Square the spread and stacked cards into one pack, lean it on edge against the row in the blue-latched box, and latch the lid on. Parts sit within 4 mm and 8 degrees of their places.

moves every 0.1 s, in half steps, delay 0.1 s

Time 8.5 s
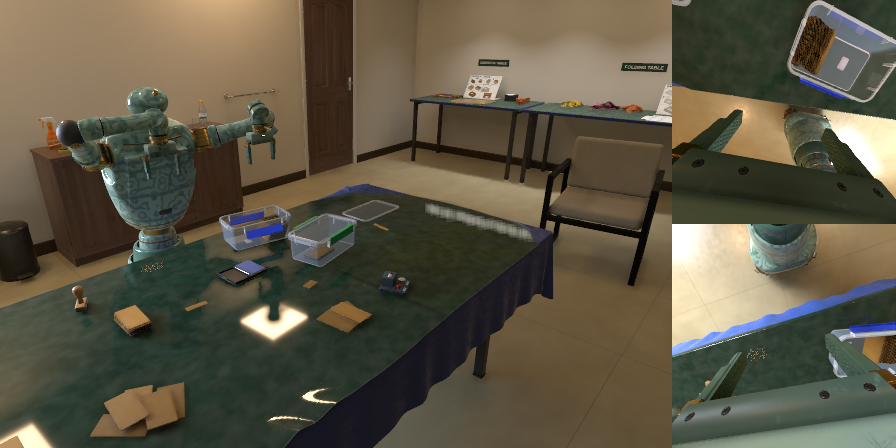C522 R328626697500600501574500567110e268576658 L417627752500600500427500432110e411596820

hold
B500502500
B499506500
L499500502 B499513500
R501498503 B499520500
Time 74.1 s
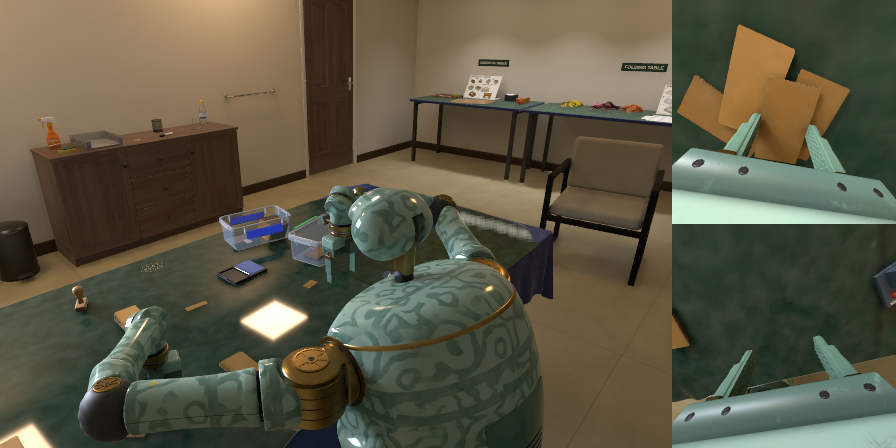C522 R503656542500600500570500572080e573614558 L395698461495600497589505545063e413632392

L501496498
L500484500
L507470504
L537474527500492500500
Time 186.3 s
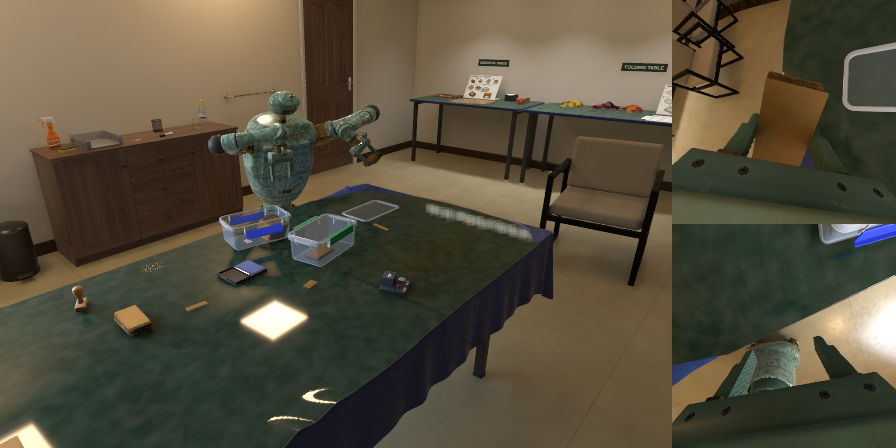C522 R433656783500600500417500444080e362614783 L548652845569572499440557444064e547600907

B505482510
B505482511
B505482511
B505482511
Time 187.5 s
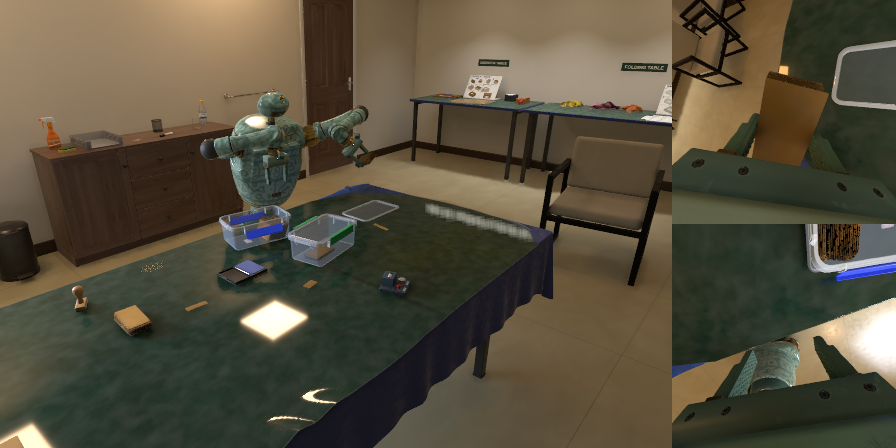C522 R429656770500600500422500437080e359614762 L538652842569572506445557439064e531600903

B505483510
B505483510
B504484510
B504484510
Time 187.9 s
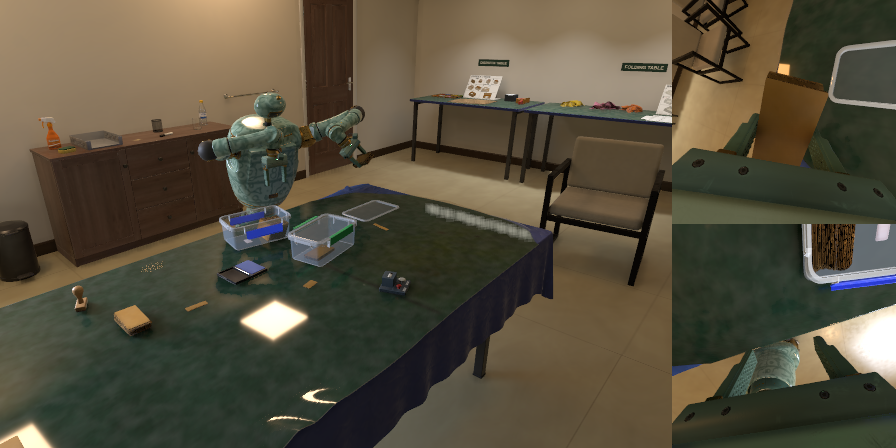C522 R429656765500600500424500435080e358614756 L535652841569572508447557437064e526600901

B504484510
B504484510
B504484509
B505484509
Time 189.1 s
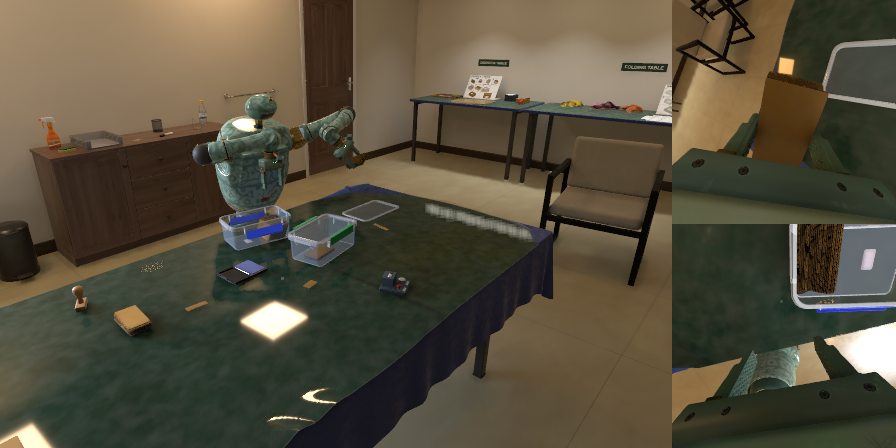C522 R427656753500600500430500429080e357614738 L527652837568572514452557433064e513600897

B503488508
B503488507
B503488507
B503488507
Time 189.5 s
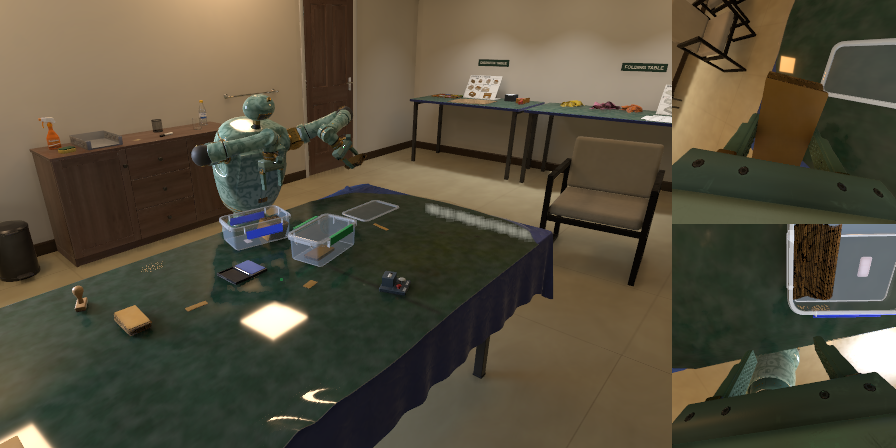C522 R427656750500600500431500427080e357614733 L524652836568572515454557432064e510600896

B503489507
B503490506
B503490506
B503490506
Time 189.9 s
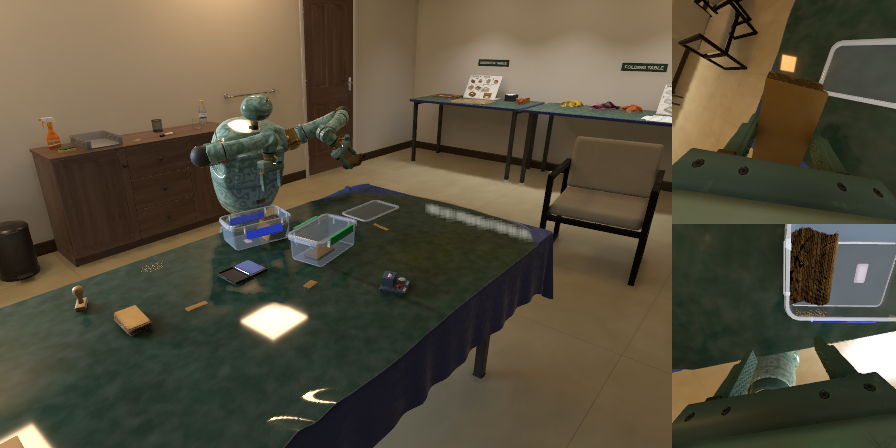C522 R427656747500600500433500426080e358614729 L522652835567572516455557432064e507600894

B502491505
B502492505
B502492505
B502492505
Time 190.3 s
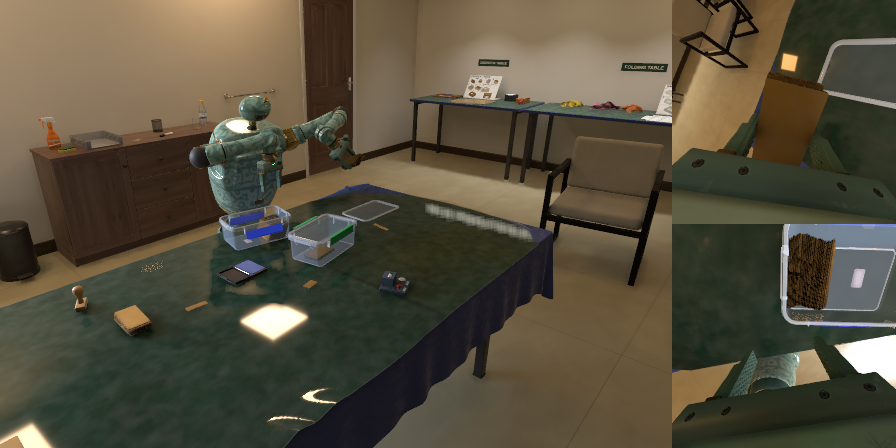C522 R426656745500600500434500425080e358614725 L521652834567572518456557431064e504600893

B502492505
B502493504
B502494503
B501495503
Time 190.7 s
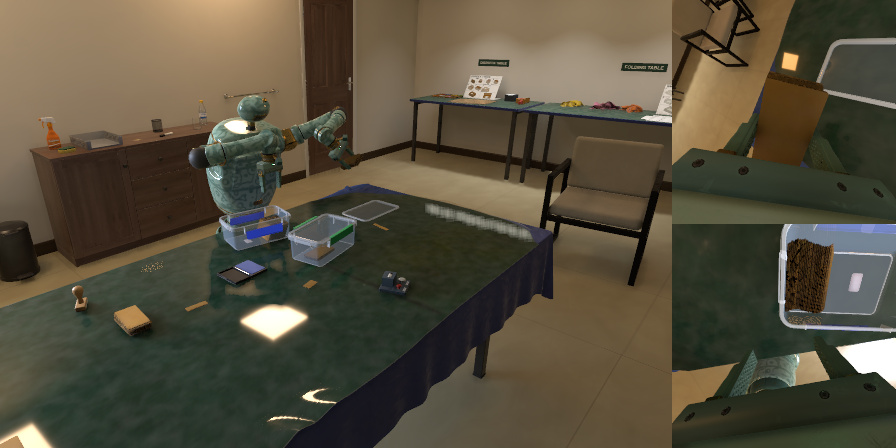C522 R426656743500600500435500424080e358614722 L520652833567572518457557430064e502600892

B501495503
B501495503
B501495503
B501496502
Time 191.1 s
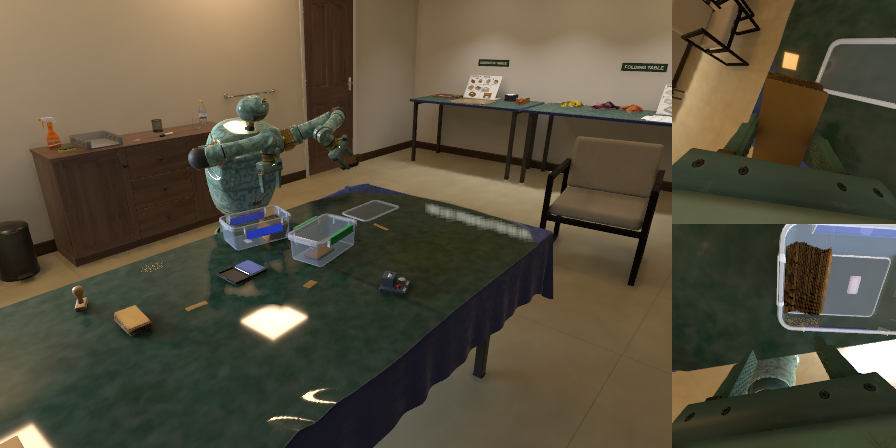C522 R426656741500600500436500423080e358614720 L519652833567572519458557430064e501600891

B501497502
B501498502
B501498502
hold
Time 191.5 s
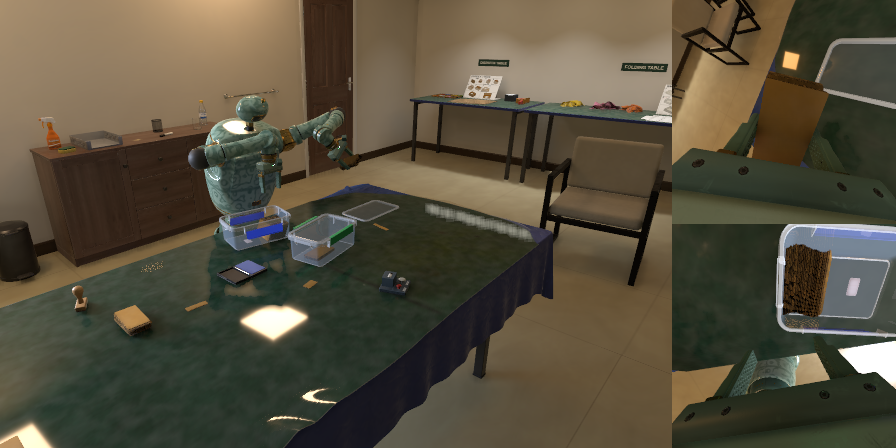C522 R426656741500600500436500423080e358614719 L518652833567572519458557430064e500600891

B500499500
hold
B500499500
B500498501
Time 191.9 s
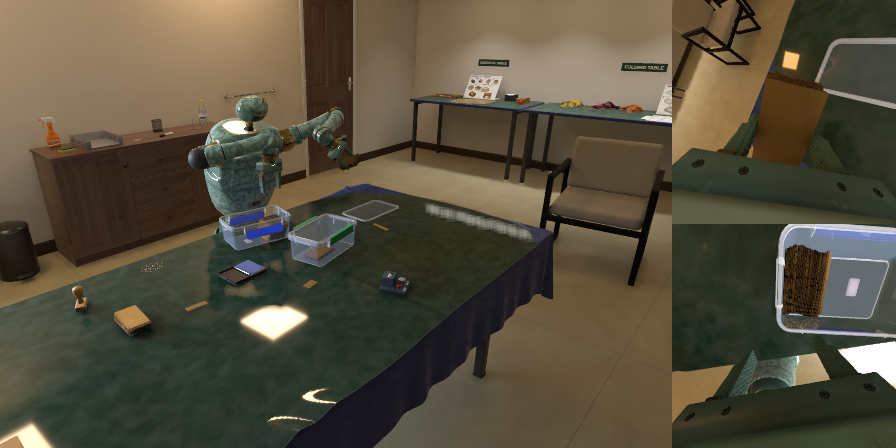C522 R426656740500600500436500423080e358614718 L518652833567572519458557430064e499600891

B501497501
B501495501
B501494501
B501492501
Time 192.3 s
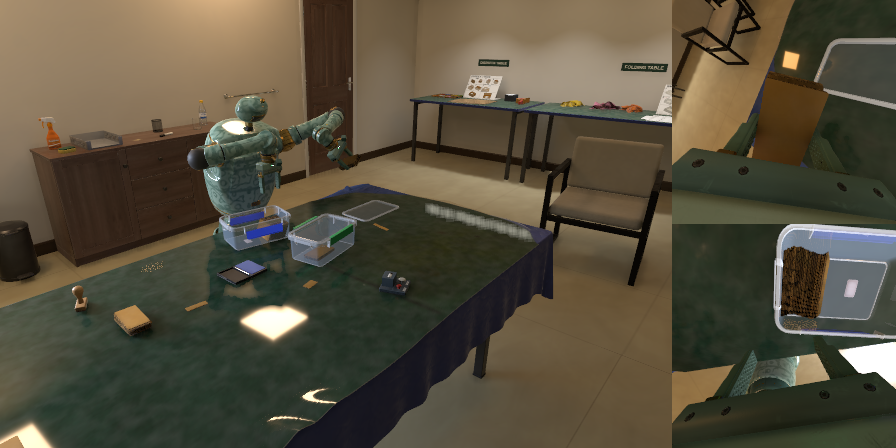C522 R426656739500600500436500423080e358614717 L517652832566572520458557429064e499600890

B502491502
B502491502
B502490502
B502490502
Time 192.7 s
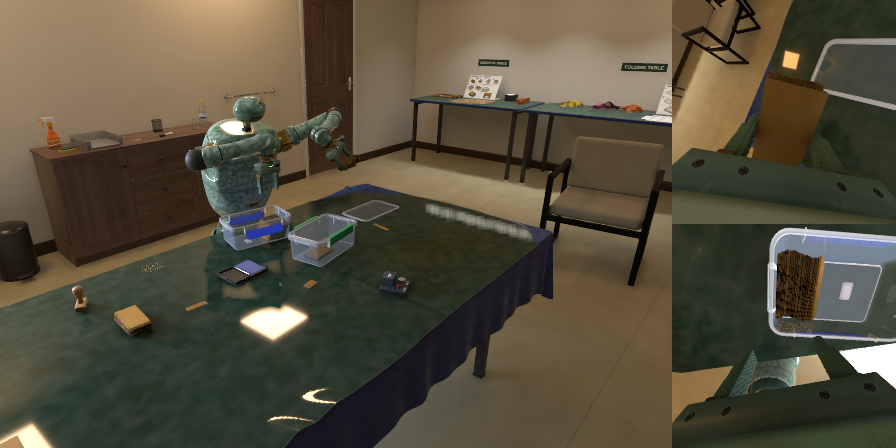C522 R424656736500600500437500422080e357614714 L516652829566572520459557429064e496600888

B502490502
B502490502
B502490502
B502491501
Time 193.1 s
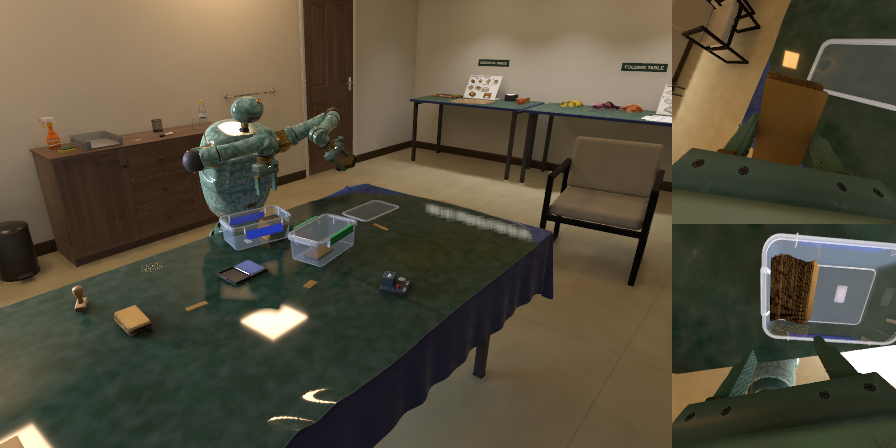C522 R423656733500600500437500422080e355614710 L513652826566572520459557429064e493600884

B501492501
B501493502
B501494501
B501496501
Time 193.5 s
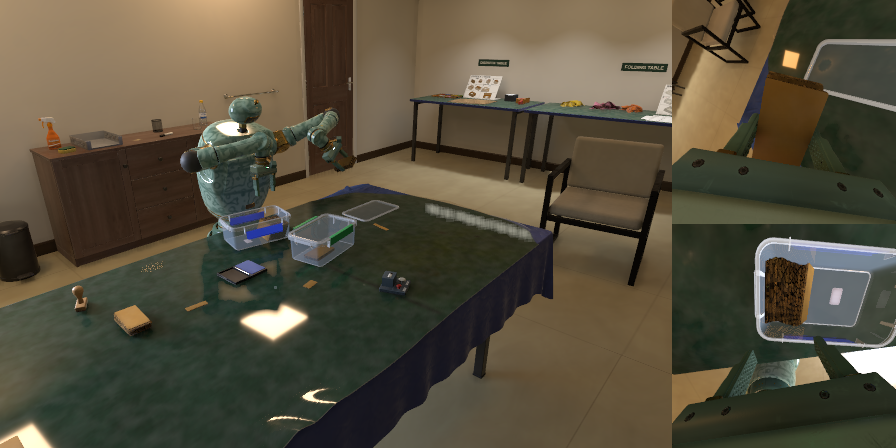C522 R421656731500600500438500422080e354614708 L512652824566572521460557429064e492600882

hold
B500499500
B500498500
B500497500
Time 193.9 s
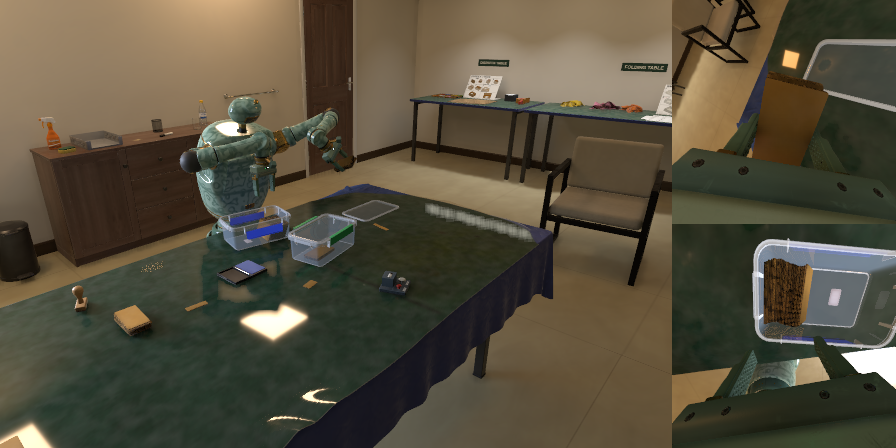C522 R421656730500600500438500422080e354614707 L511652824566572521460557429064e491600882

B501496501
B501495501
B501493501
B502492502
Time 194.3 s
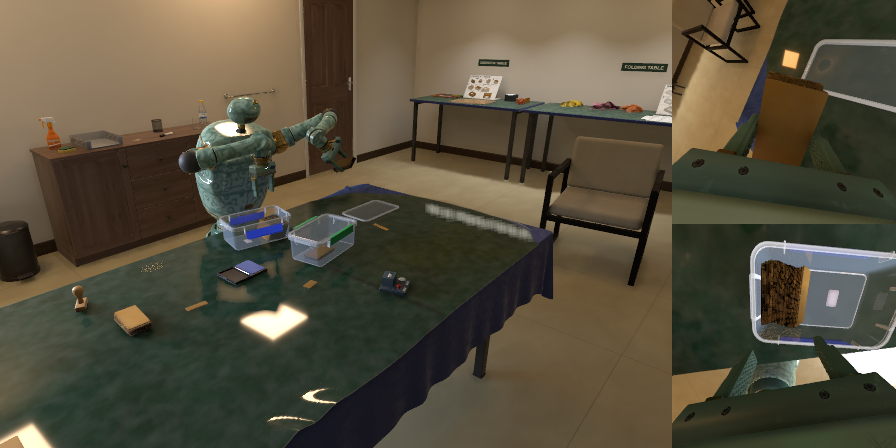C522 R420656728500600500438500422080e353614705 L510652822566572521460557429064e490600880

B502491502
B502490502
B502489502
B502489502
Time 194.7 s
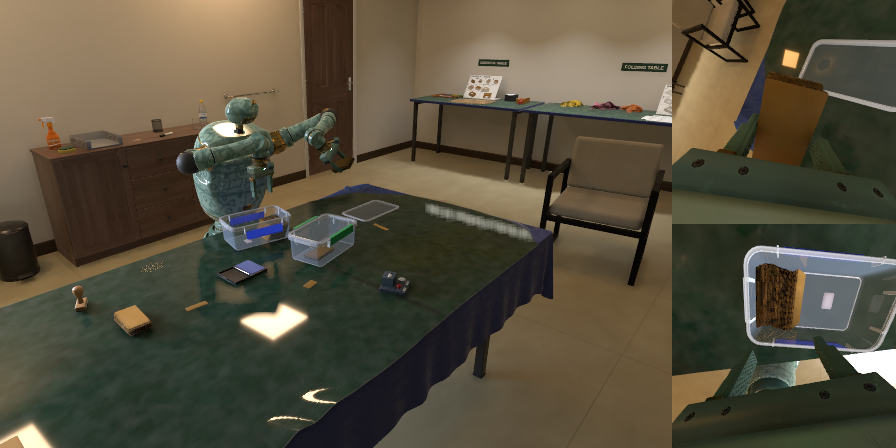C522 R419656725500600500438500421080e352614702 L508652820566572521460557428064e488600878

B502490502
B502491502
B502491502
B501491501
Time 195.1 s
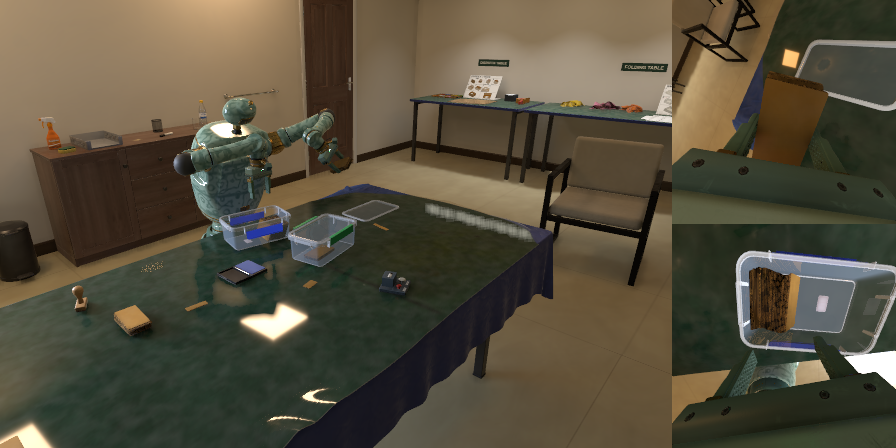C522 R417656722500600500439500421080e350614698 L506652817566572522461557428064e486600875

B501493501
B501494501
B501496501
B501497501
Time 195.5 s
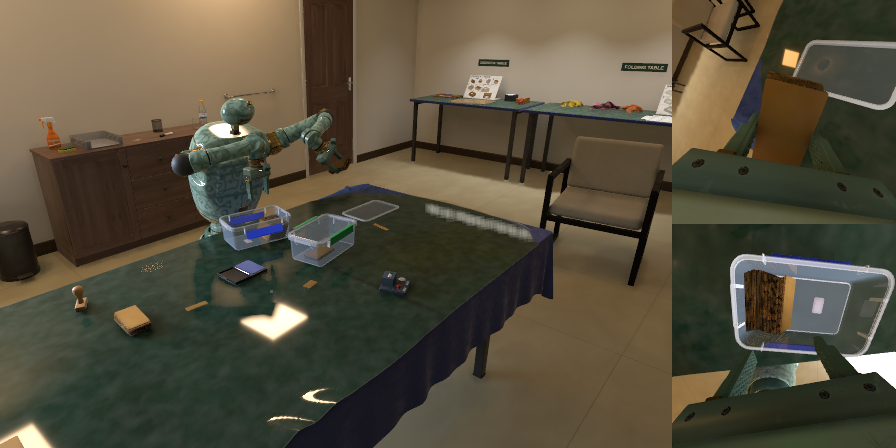C522 R416656720500600500439500421080e349614696 L505652815566572522461557428064e484600873

hold
hold
B500498500
B500496501
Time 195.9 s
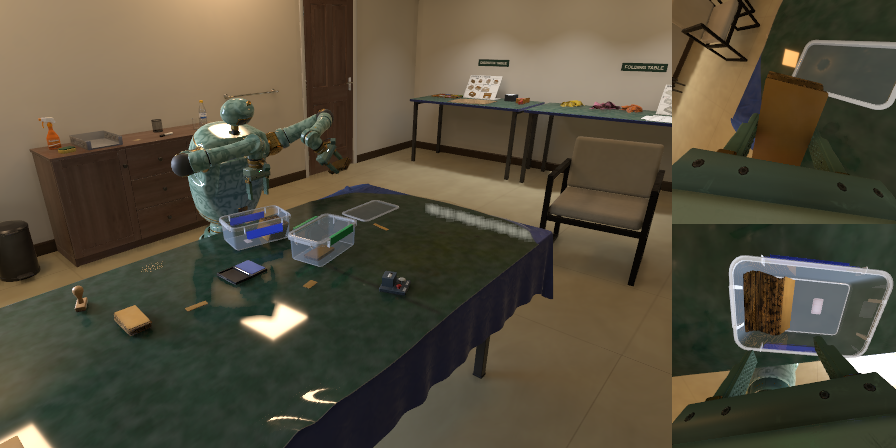C522 R416656719500600500439500421080e349614695 L504652815566572522461557428064e483600872

B501495501
B501493501
B502492501
B502491502
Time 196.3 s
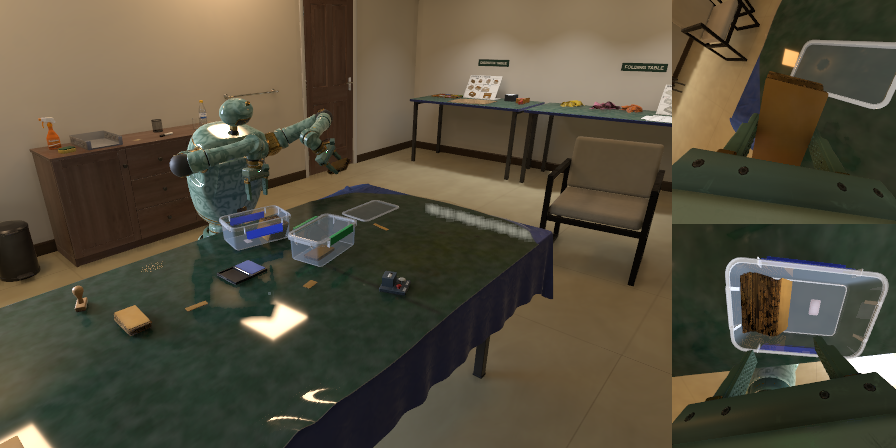C522 R415656717500600500439500420080e348614693 L503652813566572522461557428064e482600871

B502490502
B502490502
B502490502
B502490502
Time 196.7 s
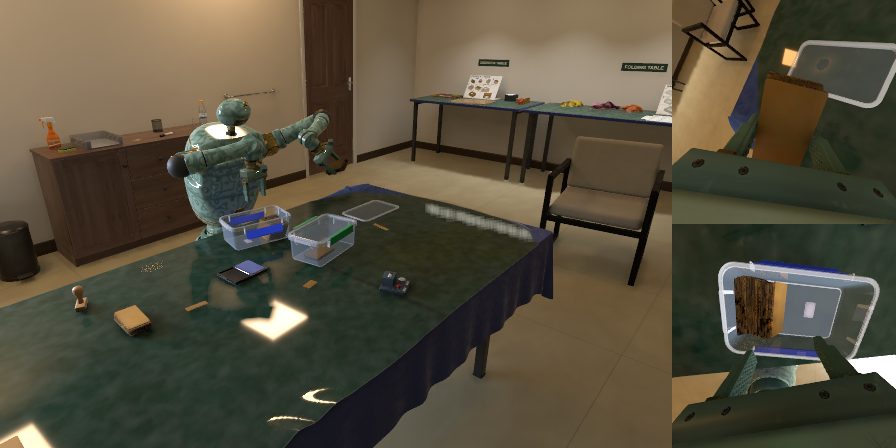C522 R413656714500600500440500420080e347614690 L501652810566572522462557428064e480600868

B502490502
B501490502
B501491502
B501492501
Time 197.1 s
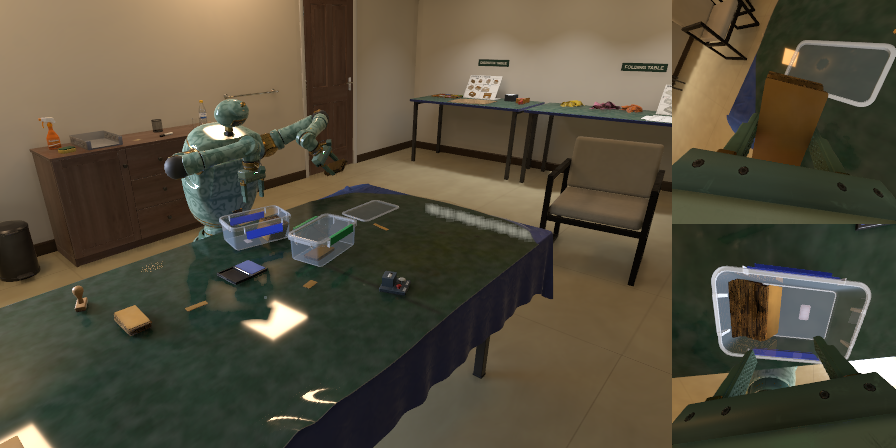C522 R412656711500600500440500420080e345614685 L499652807565572523462557428064e477600865

B501494501
B501495501
B501496501
hold
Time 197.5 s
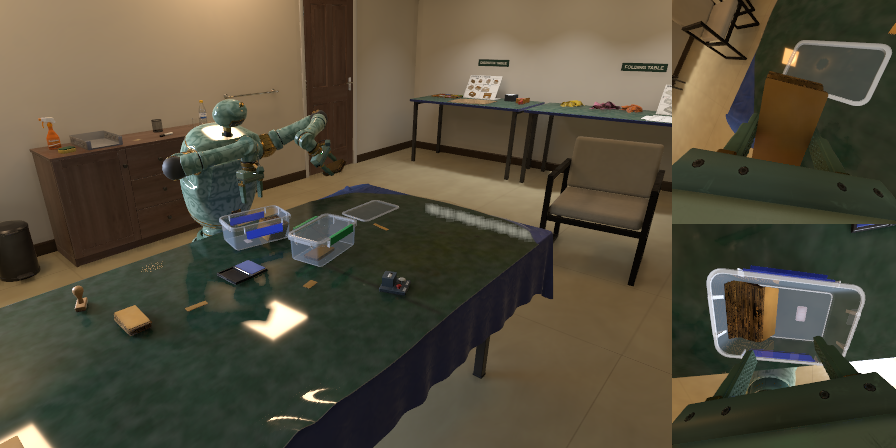C522 R411656709500600500441500420080e344614683 L498652806565572523462557427064e476600863

hold
B500499500
B501497500
B501495501
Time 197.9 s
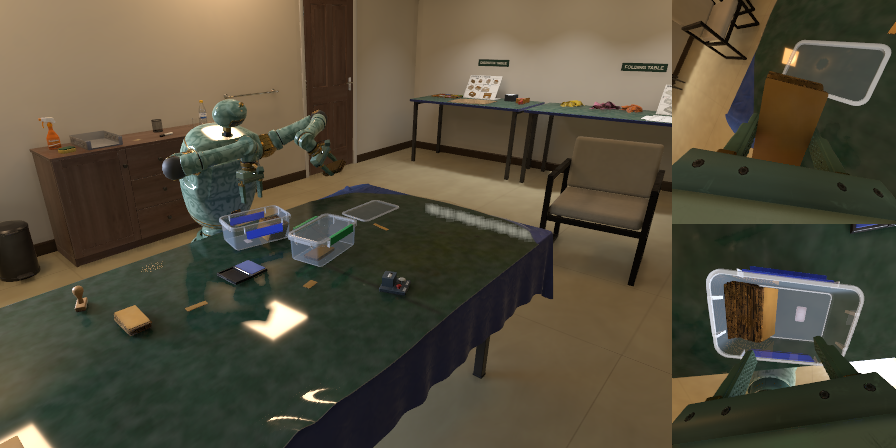C522 R411656709500600500441500420080e344614683 L497652806565572523462557427064e475600863

B501494501
B501493501
B502492502
B502491502
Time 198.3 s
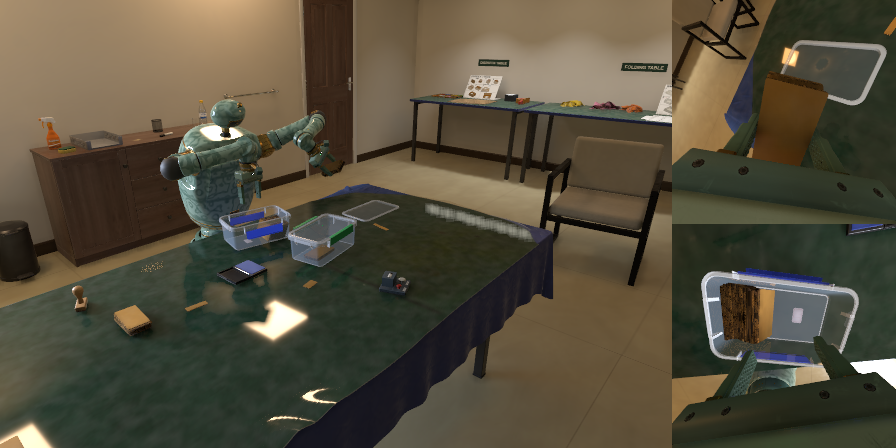C522 R410656706500600500441500419080e343614681 L496652804565572523462557427064e474600861

B502490502
B502489502
B502489502
B502490502
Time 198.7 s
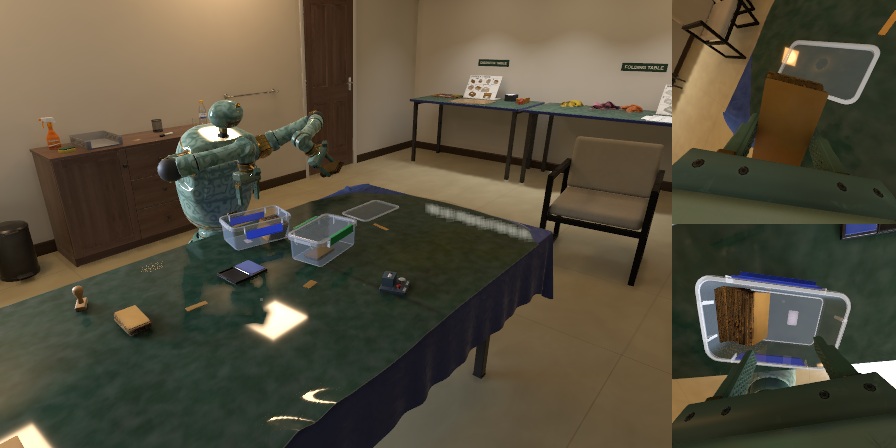C522 R408656703500600500441500419080e342614677 L494652801565572524463557427064e472600858

B502491502
B502491502
B501492501
B501493501
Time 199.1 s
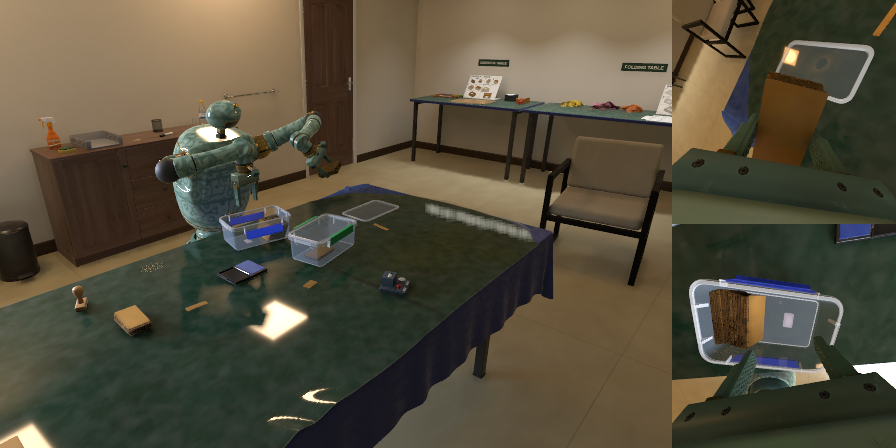C522 R407656700500600500442500419080e341614674 L492652798565572524463557427064e470600855

B501494501
B501495501
hold
hold
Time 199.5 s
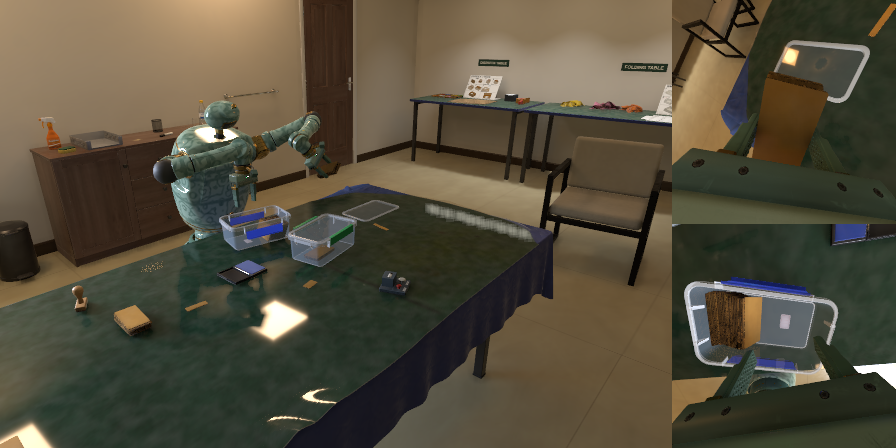C522 R406656698500600500442500419080e340614671 L491652797565572524464557427064e468600853

B500499500
B501497501
B501495501
B501493501
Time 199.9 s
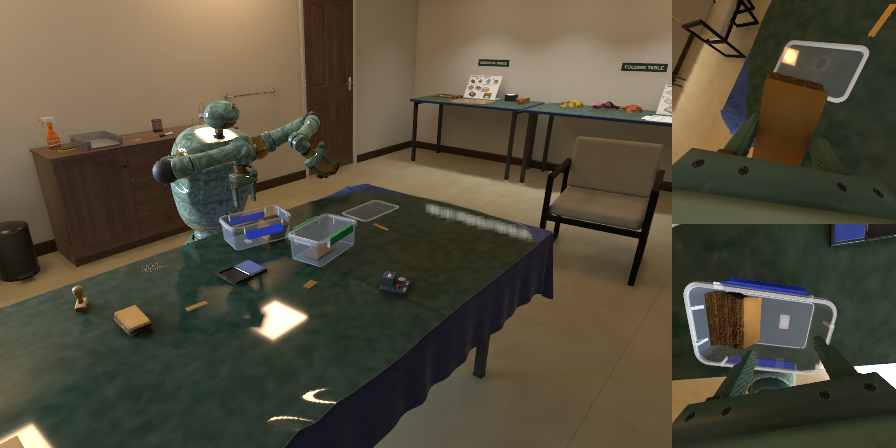C522 R406656697500600500442500418080e340614671 L491652796565572524464557427064e468600853

B501492502
B502490502
B502490502
B502490502
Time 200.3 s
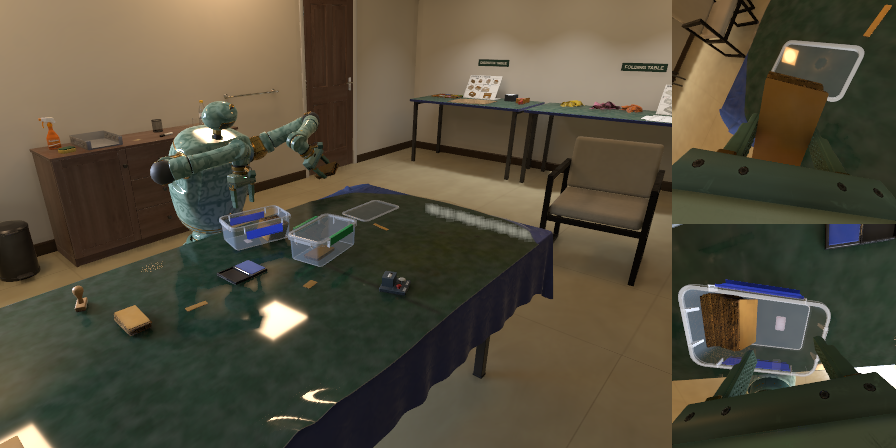C522 R405656694500600500443500418080e339614668 L489652794565572525464557426064e466600851

B502491502
B502492502
B501493501
B501494501
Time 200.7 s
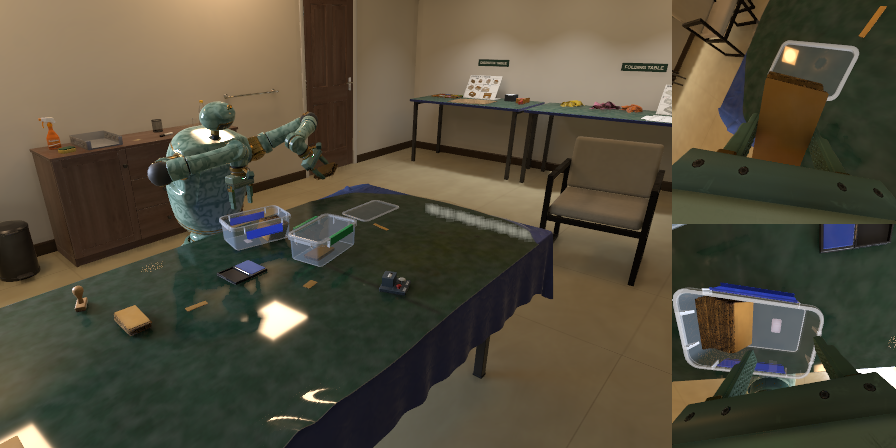C522 R404656691500600500443500418080e338614664 L487652791565572525464557426064e464600848

hold
hold
hold
hold
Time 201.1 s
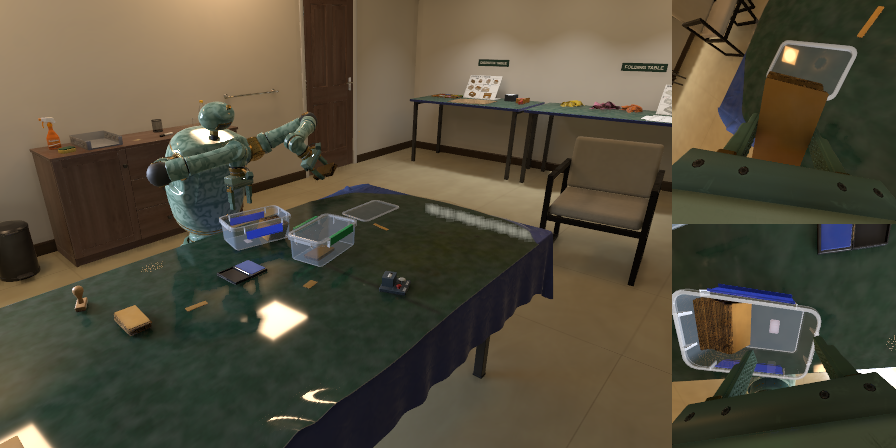C522 R403656691500600500443500418080e337614663 L487652790565572525464557426064e463600847

hold
hold
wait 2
B500499500
B500497501
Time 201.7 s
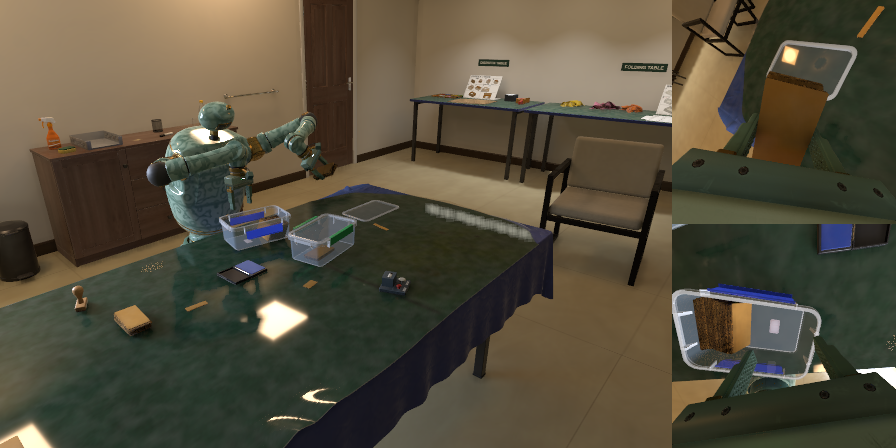C522 R403656691500600500443500418080e337614663 L487652790565572525464557426064e463600847

B500496501
B500495501
B500493501
B500492501
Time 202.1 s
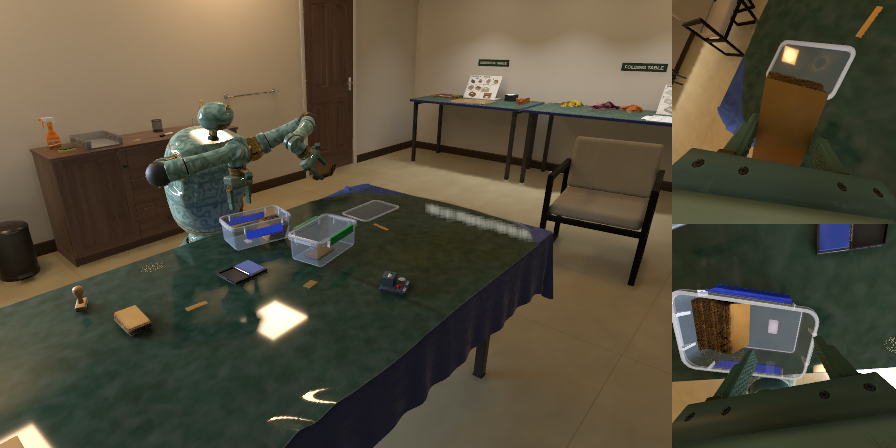C522 R402656690500600500443500418080e337614662 L486652790565572525465557426064e462600846

B500491502
B500490502
B500489502
B500489502
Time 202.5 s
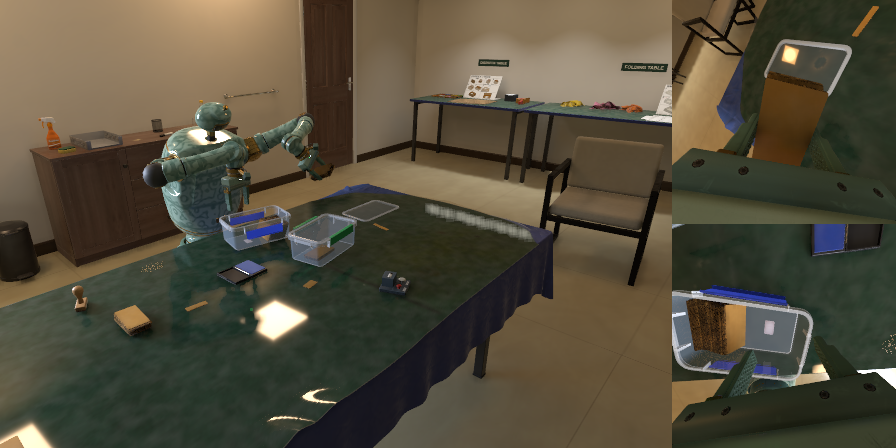C522 R401656687500600500444500417080e335614659 L484652787564572526465557426064e459600844

B500490502
B500490502
B500490502
B500491501
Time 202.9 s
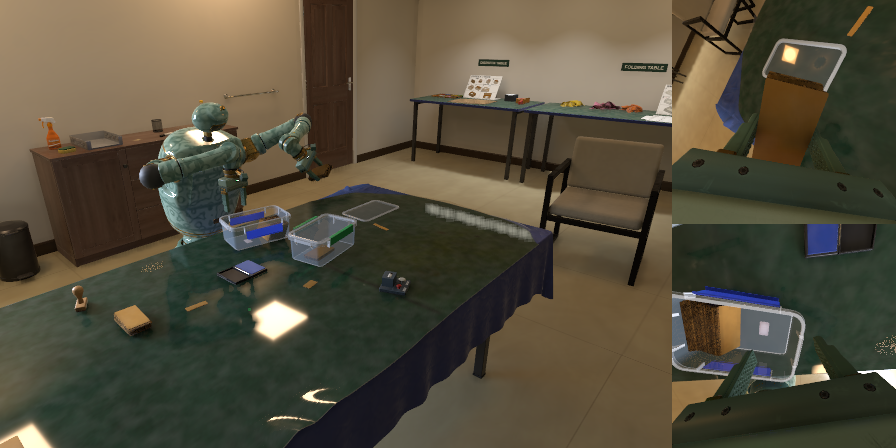C522 R399656684500600500444500417080e333614655 L481652785564572526465557426064e456600841

B500492501
B500493501
B500494501
B500496501
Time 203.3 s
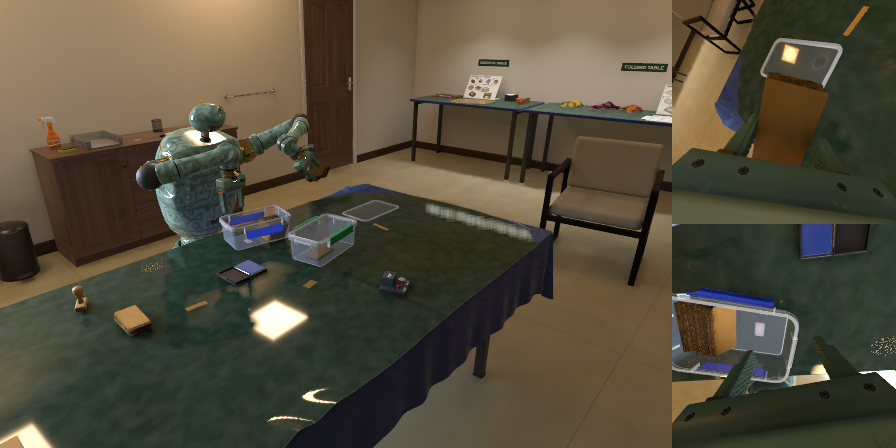C522 R397656681500600500444500417080e332614653 L479652783564572526466557426064e454600839

B500497501
hold
hold
B500498500
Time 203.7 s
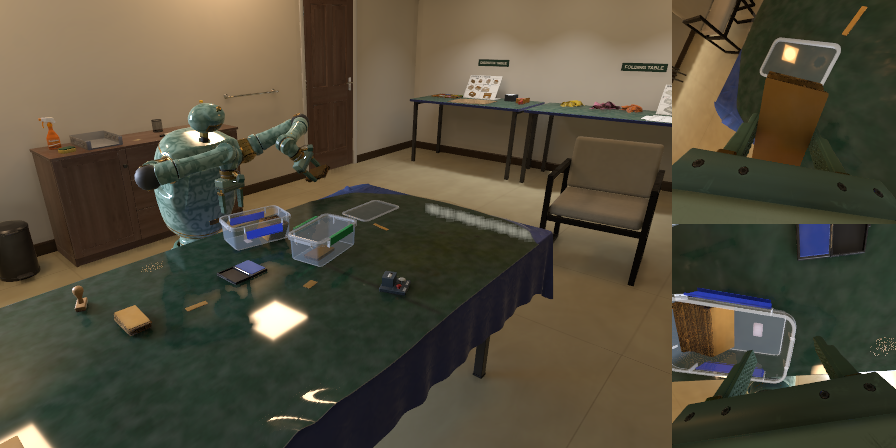C522 R396656681500600500445500417080e331614652 L478652782564572526466557426064e453600838

B500496501
B500494501
B500493501
B500492502
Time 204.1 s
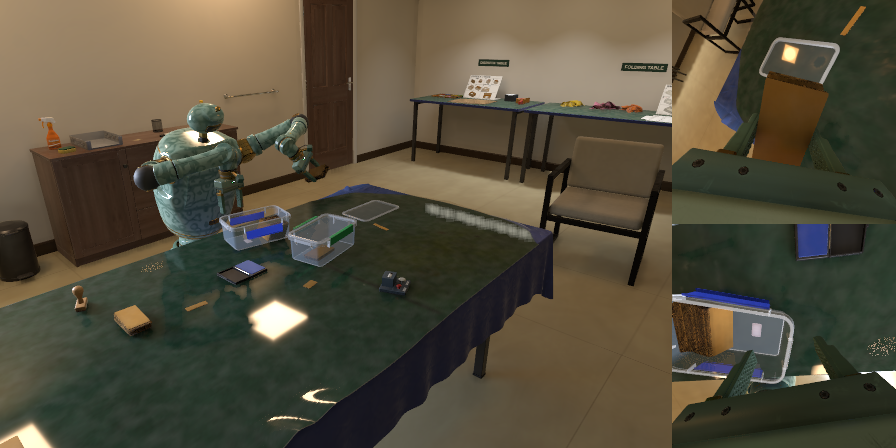C522 R395656680500600500445500417080e330614651 L477652781564572526466557426064e452600837

B500491502
B500491502
B500490502
B500489502
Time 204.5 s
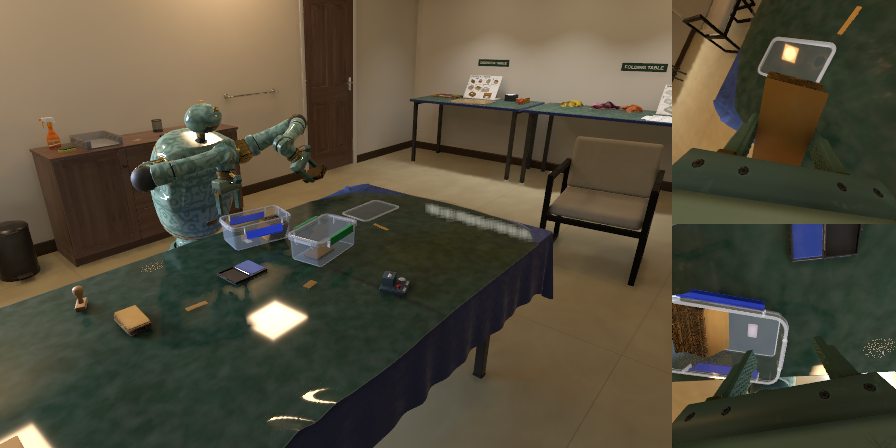C522 R394656677500600500445500416080e329614648 L475652779564572527466557425064e450600835

B500489502
B500490501
B500491501
B500491502
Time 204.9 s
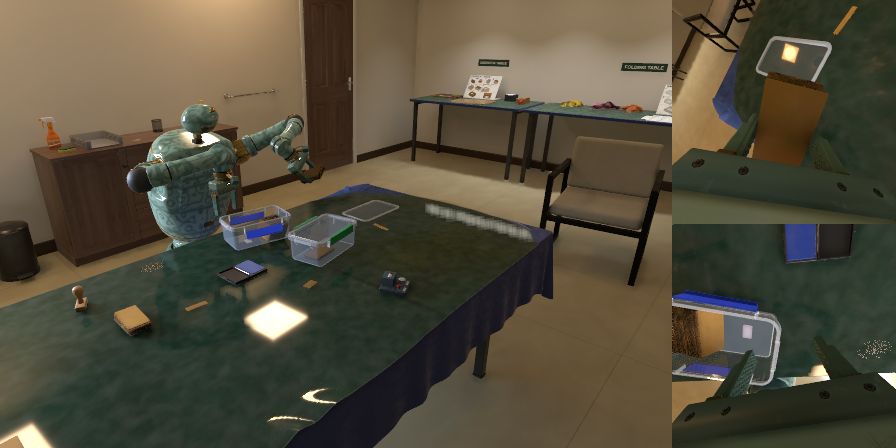C522 R392656674500600500446500416080e327614644 L472652776564572527467557425064e447600832

B500492502
B500494501
B500495501
B500496501
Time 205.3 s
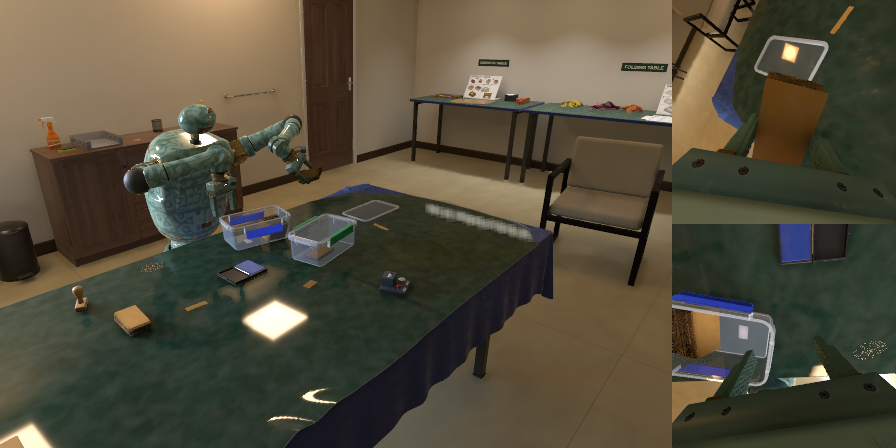C522 R390656672500600500446500416080e326614642 L470652774564572527467558425064e445600830

hold
B500496500
B500488502
B500475505
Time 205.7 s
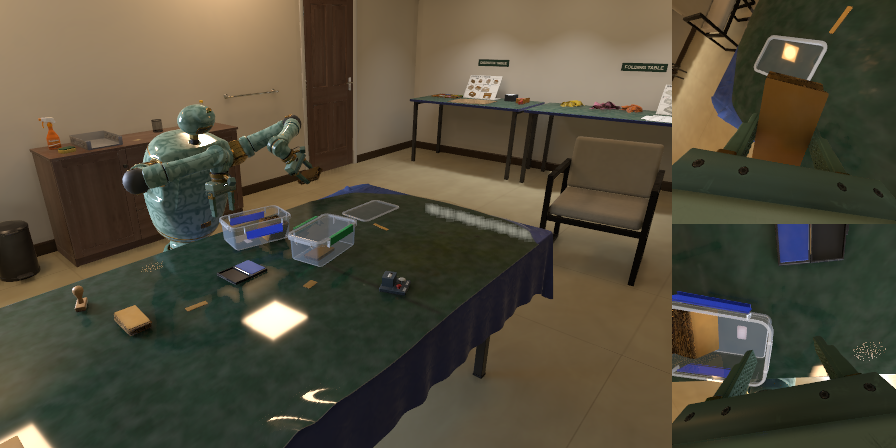C522 R390656671500600500446500416080e325614641 L470652774564572527467557425064e444600829

B500463507
B501452509
B501445510
B500439511
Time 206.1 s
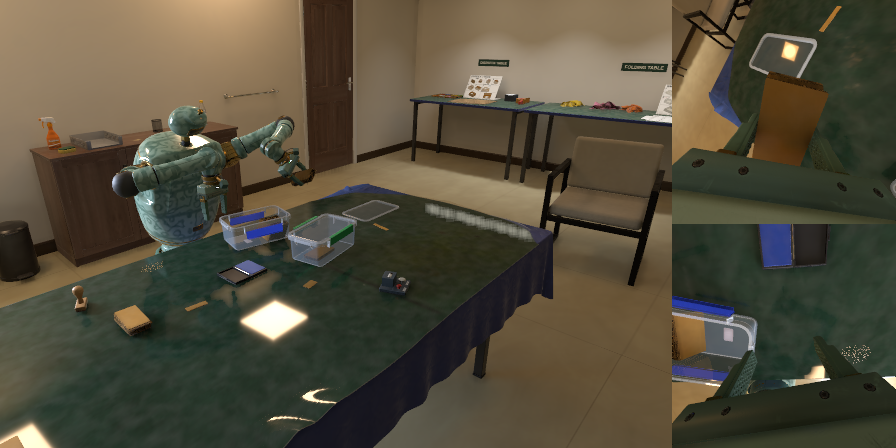C522 R383656661500600500448500415080e319614629 L461652765563572528469557424064e434600820

B500436512
B501436512
B501438511
B501443510
